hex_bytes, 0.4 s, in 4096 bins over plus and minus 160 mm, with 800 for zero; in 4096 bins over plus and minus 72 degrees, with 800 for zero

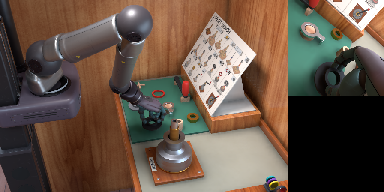R 2 891 1103, 2 100 1, 98 -2 19, 39, tips 15 20 124, 23 73 125, 6 74 125, -10 41 56, -21 40 52. Base. Camera 954, -2 57 82, 100 3 0

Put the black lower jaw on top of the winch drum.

53792D3E6800800800BF77F27F88018008008008008008008048167FB7FB80B7F4800800800
